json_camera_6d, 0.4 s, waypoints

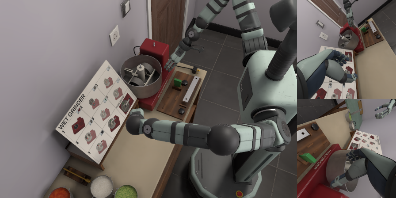R 138 -194 1387, -26 32 91, -57 71 -41, 81, tips 13 -10 104, 18 88 104, 3 89 105, -11 90 102. L -35 103 1059, 3 55 84, 9 83 -55, 45, tips 12 -11 104, 18 -68 106, 3 -68 105, -10 -69 102. Base. Camera 2085, -4 -55 -83
{"right": {"position": [0.138, -0.194, 1.387], "rotation": [0.781, 0.625, 0.000, -0.569, 0.710, -0.414], "gripper": 0.081, "thumb": [0.013, -0.010, 0.104], "index": [0.018, 0.088, 0.104], "middle": [0.003, 0.089, 0.105], "ring": [-0.011, 0.090, 0.102]}, "left": {"position": [-0.035, 0.103, 1.059], "rotation": [0.996, -0.086, 0.024, 0.086, 0.832, -0.548], "gripper": 0.045, "thumb": [0.012, -0.011, 0.104], "index": [0.018, -0.068, 0.106], "middle": [0.003, -0.068, 0.105], "ring": [-0.010, -0.069, 0.102]}, "base": [0.000, 0.000, 0.000]}

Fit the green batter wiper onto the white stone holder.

{"right": {"position": [0.179, -0.149, 1.429], "rotation": [0.841, 0.529, 0.113, -0.434, 0.785, -0.442], "gripper": 0.081, "thumb": [0.013, -0.010, 0.104], "index": [0.018, 0.089, 0.104], "middle": [0.003, 0.089, 0.105], "ring": [-0.011, 0.090, 0.102]}, "left": {"position": [-0.035, 0.103, 1.060], "rotation": [0.996, -0.087, 0.024, 0.086, 0.833, -0.547], "gripper": 0.045, "thumb": [0.013, -0.011, 0.104], "index": [0.018, -0.068, 0.105], "middle": [0.004, -0.068, 0.105], "ring": [-0.010, -0.069, 0.102]}, "base": [0.000, 0.000, 0.000]}
